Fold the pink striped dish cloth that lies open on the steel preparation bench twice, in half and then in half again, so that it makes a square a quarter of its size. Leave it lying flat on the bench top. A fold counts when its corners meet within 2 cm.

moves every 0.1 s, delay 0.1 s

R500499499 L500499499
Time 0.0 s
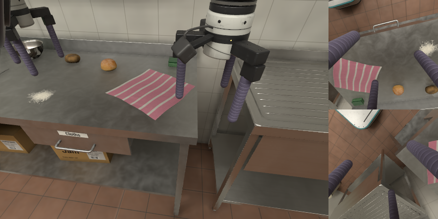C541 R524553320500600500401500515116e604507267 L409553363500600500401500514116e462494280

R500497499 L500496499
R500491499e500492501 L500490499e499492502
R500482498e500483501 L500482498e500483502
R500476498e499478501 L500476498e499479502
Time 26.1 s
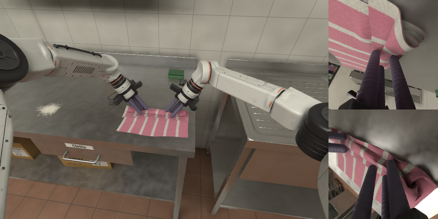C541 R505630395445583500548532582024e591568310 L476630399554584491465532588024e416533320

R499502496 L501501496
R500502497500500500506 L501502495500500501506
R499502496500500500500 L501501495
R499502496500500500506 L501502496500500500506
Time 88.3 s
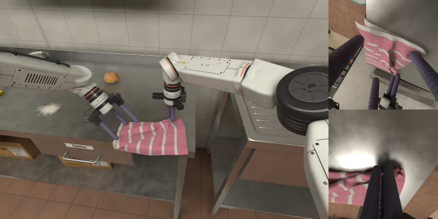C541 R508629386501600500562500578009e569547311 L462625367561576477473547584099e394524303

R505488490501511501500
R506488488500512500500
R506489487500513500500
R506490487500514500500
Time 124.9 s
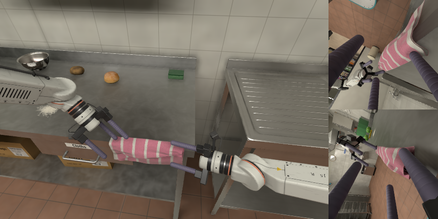C541 R507626342412518543547535581083e641578267 L456624347561576477473547584099e384518289

R499502505497499499500 L501503507
R499503507498499499508 L502503509
R499503509498499499500 L502503511
R500503510497499499506 L502503511
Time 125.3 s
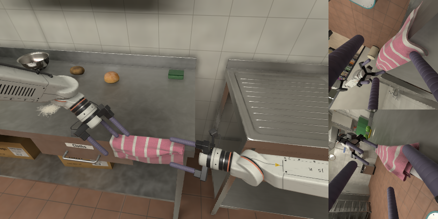C541 R507625345411519542546535582099e639573271 L456624351561576477473547584099e385520292

R501503511497499498500 L502503512
R501503511497499498506 L502503513
R501503511 L502503513
R501503510497499499506 L502503512
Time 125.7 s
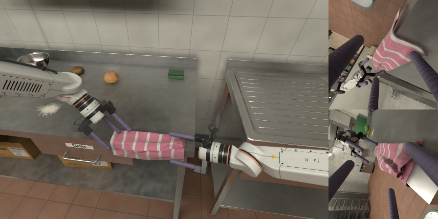C541 R508625350411521540545535582109e636567275 L457624357561576477473548584099e388521296

R501503509497499498500 L502503511
R500503509 L502503510
R500503507497500499500 L501503508
R501503506 L501503505
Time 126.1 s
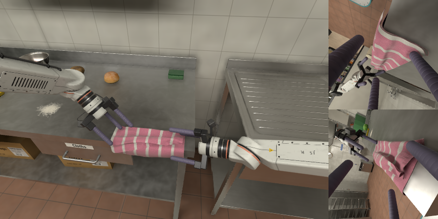C541 R508625353411523539545535582115e634562278 L458624362561575477473548584099e390523299

hold
hold
L500503499
R500503500498500500500
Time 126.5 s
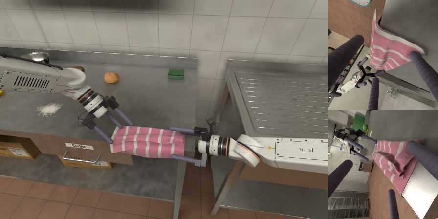C541 R508625354411523539545535582115e633561278 L458624362561575477473548584099e390523300

hold
hold
hold
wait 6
R498496500497500499500
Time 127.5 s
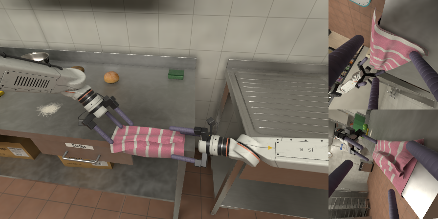C541 R508625354411523538544535583114e633561278 L458624362561575477473548584099e390523300

R494490501496501499500
R485490502496501498500
R477494502497500498500
R475498502498500498500
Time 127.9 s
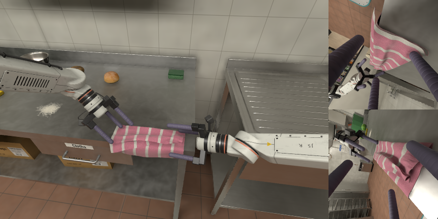C541 R504621355411527538546538581115e629558281 L458624362561576477473547584099e390523299

R478502502
R486507501
R495511500
R499508499
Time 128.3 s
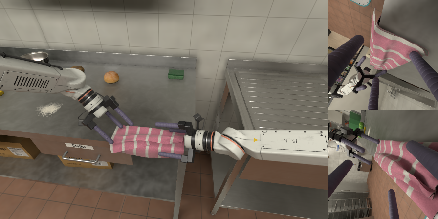C541 R496624356412529537546538580115e628564285 L458624362561575477473547584099e390523299

R501503499499501500500
hold
R500503499
hold
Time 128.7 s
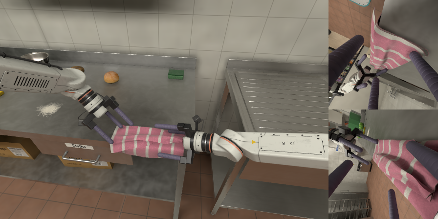C541 R496624356412528538547537580115e628566285 L458624362561575477473547584099e390523299

hold
hold
hold
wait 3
R499503493 L499503492
